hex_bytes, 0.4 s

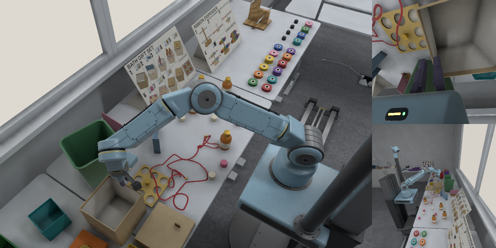R -221 914 505, 1 100 -1, -50 0 -87, 14. Base. Camera 1093, 0 76 65, 100 -1 0

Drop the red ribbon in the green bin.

8CE57E6C68017F871CB1C800800800
